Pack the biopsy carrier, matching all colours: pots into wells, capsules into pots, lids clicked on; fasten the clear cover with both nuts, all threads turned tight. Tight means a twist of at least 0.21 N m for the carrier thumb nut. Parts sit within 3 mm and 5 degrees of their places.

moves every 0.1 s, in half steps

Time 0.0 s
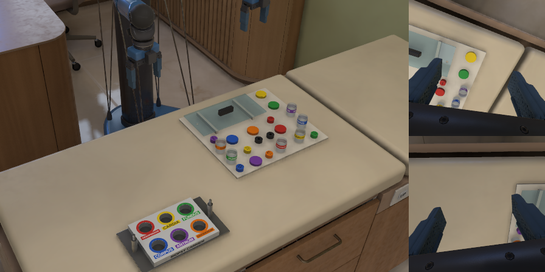C540 R458741606500600500573500568094e432694681 L552722674500600500573500568094e519688743

hold
B502498504
B508493516
B516486530
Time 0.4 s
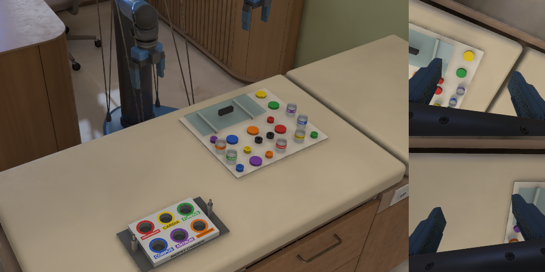C540 R463740605500600500571500571094e434694679 L554721676500600500571500571094e520688743

B523481542
B528477550
B530476554
R502502497 L502502497 B529477552
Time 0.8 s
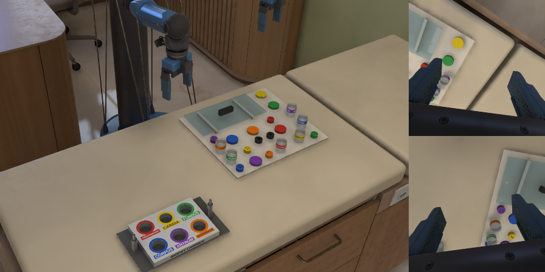C540 R489741591500600500559500581094e447694663 L568722676500600500559500581094e523688739

B525480546
B518485536
B511491523
B503496509
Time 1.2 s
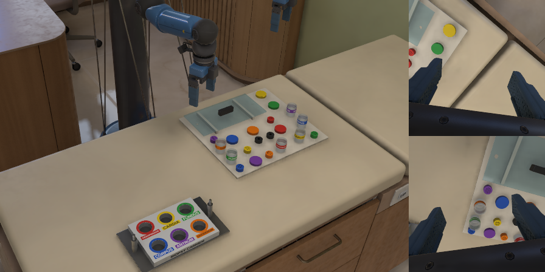C540 R506741587500600500551500586094e459694652 L577722678500600500551500586094e526688736

B497498507
B492495515
B489490527
B485485537
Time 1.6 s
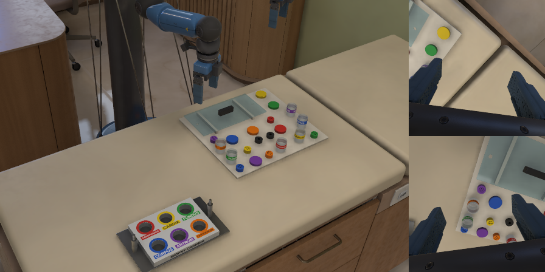C540 R509741590500600500545500589094e460694652 L574722686500600500545500589094e522688739

B482481546
B479478555
B476475562
B473473567
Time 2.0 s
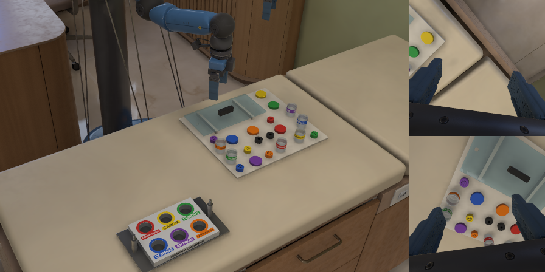C540 R520741598500600500529500596094e460694650 L567722704500600500529500596094e507688746

B472472572
B471471575
B471470576
B471470576
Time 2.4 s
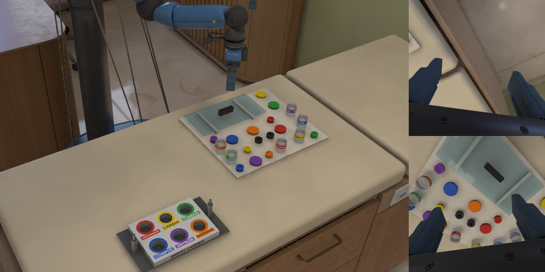C540 R531741612500600500506500600094e461694648 L552722726500600500506500600094e485688753

B472471575
B472472572
B474474566
B476476560
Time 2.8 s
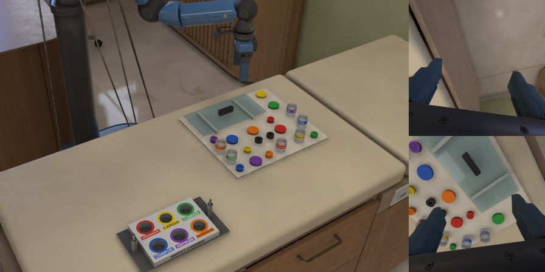C540 R539741626500600500484500599094e462694647 L535722742500600500484500599094e462688754

B479480553
B483483545
B487487536
B490491526
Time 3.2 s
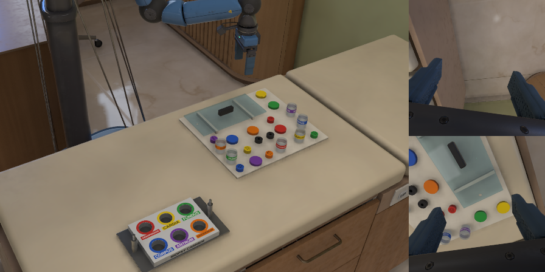C540 R542741636500600500471500596094e464694646 L523722750500600500471500596094e448688752

B494495515
hold
hold
hold
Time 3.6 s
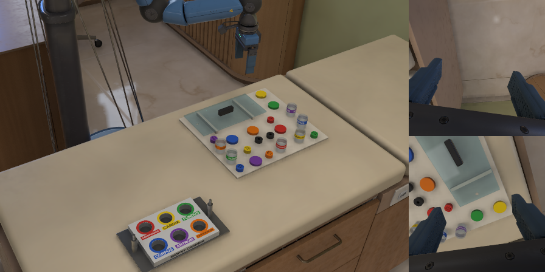C540 R542741637500600500470500595094e464694646 L521722751500600500470500595094e445688752

hold
hold
hold
R498488480500500500460
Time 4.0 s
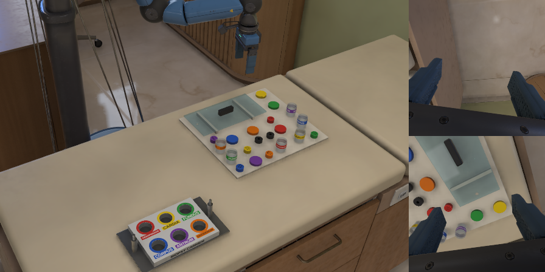C540 R542741637500600500470500595094e464694646 L522722751500600500470500595094e445688752

R496476458500498500460
R493474428500496500460
R491478400500494500500
R487480384500494500460
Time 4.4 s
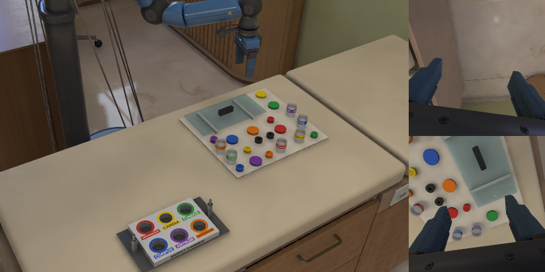C540 R541735618500600500466500594070e465693641 L522722751500600500470500595094e445688752

R483478380500494500460
R477478380498494500468
R473478380498494500500
R469478382498494500500
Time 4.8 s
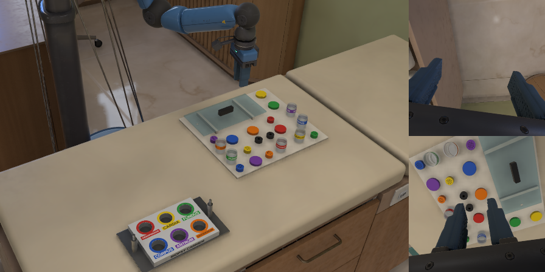C540 R535731591500600501462500592031e468691632 L522722751500600500470500595094e445688752

R467478382498494500500
R463478384500494500500
R457478386500494500500
R453478386498494500500
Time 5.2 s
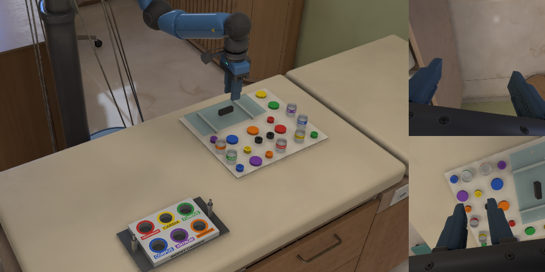C540 R526726566500600501458499591031e469687620 L522722751500600500470500595094e445688752

R449478389498494500500
R445478393498494500500
R443478393498494502500
R439478395500494502500
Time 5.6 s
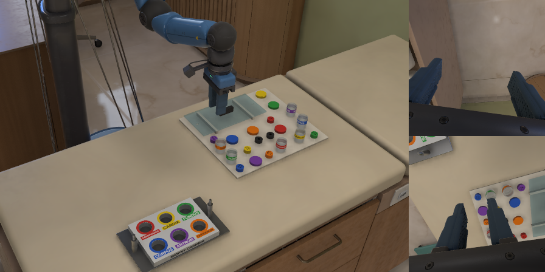C540 R514721541500600500453500588031e469681606 L521722751500600500470500595094e445688752

R435478399500494500500
R431478401498494500500
R429478401498494500500
R425478405500494500500
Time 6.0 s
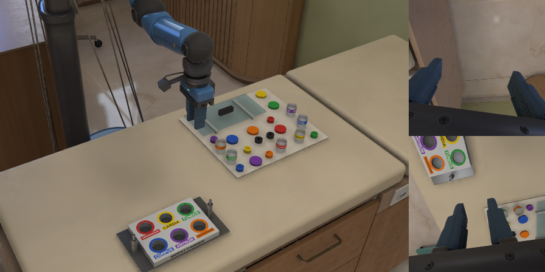C540 R498717519500600501449499586031e465672592 L522722751500600500470500595094e445688752

R423478409498494500500
R427482419498494500500
R437486433
R453494450498498500500
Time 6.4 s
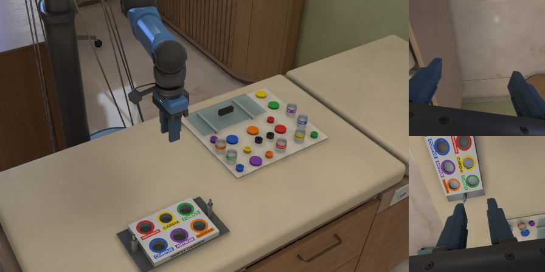C540 R483713502500600501446500584031e459660579 L521722751500600500470500595094e445688752

R470504468498498500500
R484508484500498500500
R494506494
hold
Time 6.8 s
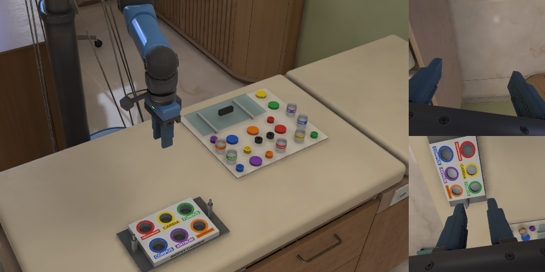C540 R480715499500600501445500583031e457655575 L522722751500600500470500595094e445688752

hold
hold
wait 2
R500506500 L500504500
R500514500e500516502 L500514500e500514500
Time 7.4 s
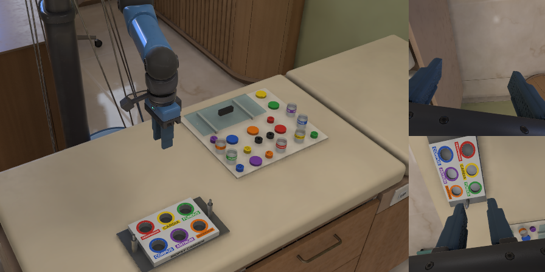C540 R480716499500600501445500583031e457655575 L522723751500600500470500595094e445688752

R500522500e500530502 L500524500e500526500
R500530502e500536502 L500530500e500534500
R500538500e500538500 L500536500e500536500
R500548500e500540500 L500546500e498542500
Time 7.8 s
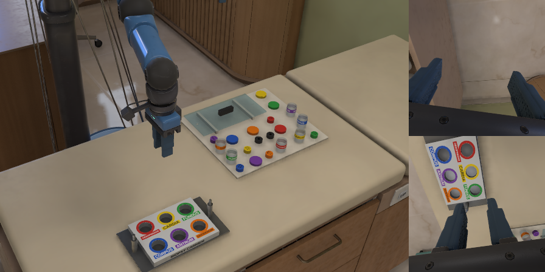C540 R480724499500600501445500583031e457663575 L522731751500600500470500595094e445695752

R500550500e500542500 L500550500e498542500
R500544500e500542500 L498546500e498542500
R500540500e500542500 L498540500e498542500
R498542500e500542500 L500542502e500542500
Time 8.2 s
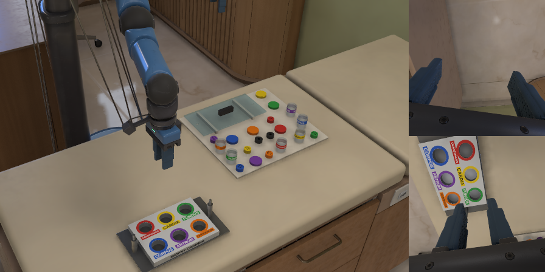C540 R480734499500600500445500583031e457672575 L521741751500600500470500595094e445705752

R498540500e500542500 L500540502e500540500
R500538500e500542500 L500538500e500540500
R500540500e500542500 L500540500e500540500
R500542500e500542500 L500542500e500540500
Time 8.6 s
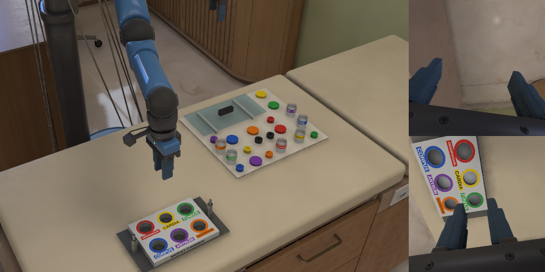C540 R480744499500600500445500583031e457681575 L521751751500600500470500595094e445714752

R500540500e500542500 L500540500e500540500
R500540500e500542500 L500540500e500540500
R500540500e500542500 L500540500e500540500
R500538500e500542500 L500538500e500540500
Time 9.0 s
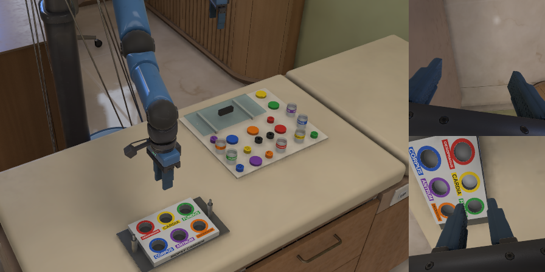C540 R480753499500600500445500583031e457691575 L521760751500600500470500595094e445723752

R500538500e500542500 L500538500e500540500
R500542500e500542500 L500542500e500542500
R500542500e500544502 L500542500e500542500
R500540500e500544502 L498540500e500542500
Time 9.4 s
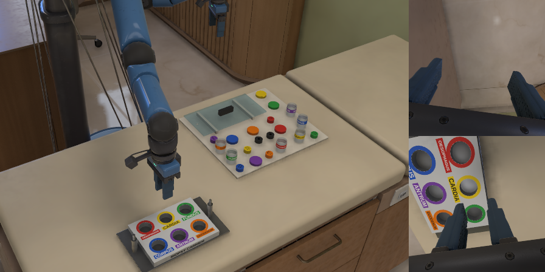C540 R480762499500600500445500583031e457700575 L522769751500600500470500595094e445733752

R498542500e500542502 L500542500e500542500
R498542500e500542500 L500542500e500542500
R500540500e500542500 L500540500e500542500
R500538500e500542502 L500538500e500542500
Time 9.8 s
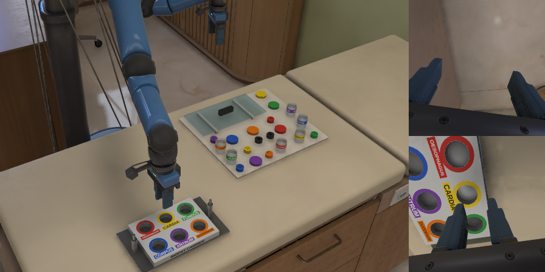C540 R480772499500600500445500583031e457710575 L522779751500600500470500595094e445742752

R500532500e500542502 L500534502e502540500
R500526500e500538502 L500526502e502536500
R500516500e500524502 L498516500e502522500
hold
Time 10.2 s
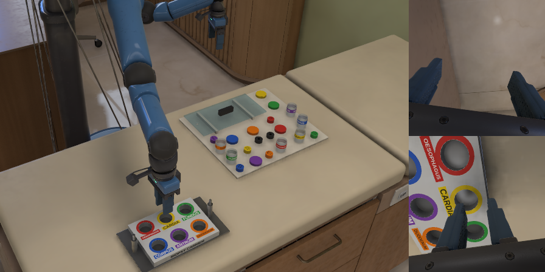C540 R480776498500600500445500583031e457717575 L522783751500600500470500595094e446750752

hold
R490508506
R482516512
R488532508
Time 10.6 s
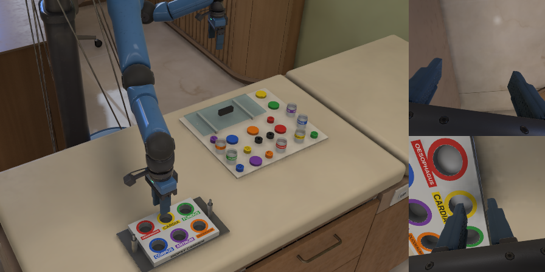C540 R478779500500600500445500584031e456720577 L521783751500600500470500595094e445750752

R496542502
R500536500
R500520500
R500506500
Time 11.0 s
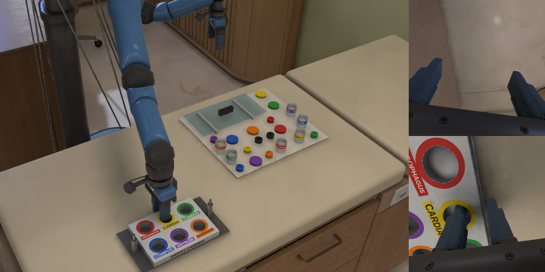C540 R478786500500600501445500583031e456720576 L521783751500600500470500595094e445750752

hold
R500500500
R500500500500500500469
hold
hold
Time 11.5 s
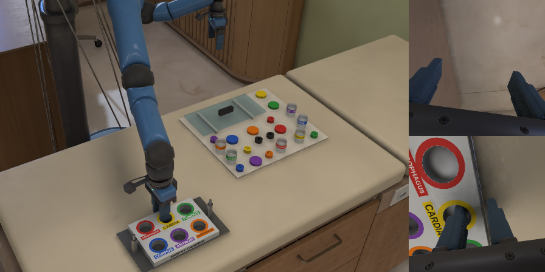C540 R478786500500600501445500583031e456720576 L521784751500600500470500595094e445750752

hold
hold
hold
hold
hold
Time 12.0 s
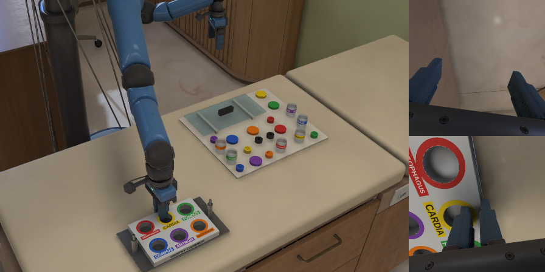C540 R478786500500600500445500584014e456720576 L521784751500600500470500595094e445750752

R496500508
R490500514
R482500526 L500500502
R474500536
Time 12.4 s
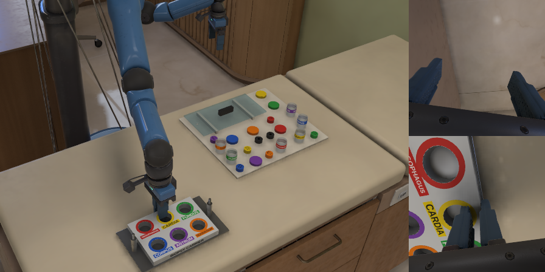C540 R477786501501600499445502583015e455724579 L522784750500600500470500595094e445750751

R468500546502500502500
R466498548
R470498540
R478496530502500502516
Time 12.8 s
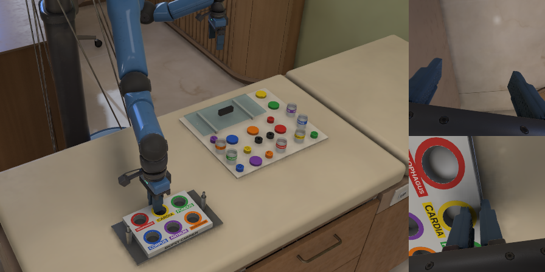C540 R473786507500600499445501583014e452732585 L522784750500600500470500595094e446750752

R486496516
R492496510
R494496508502502500500
R496496502
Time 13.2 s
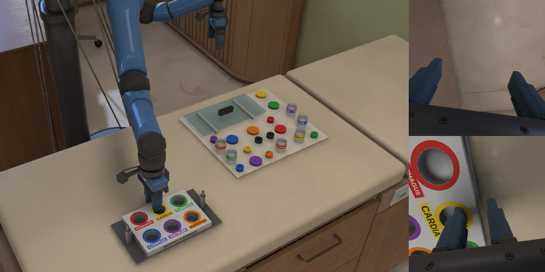C540 R471785509500600500446500584030e452733586 L521784751500600500470500595094e445750752

hold
hold
hold
hold
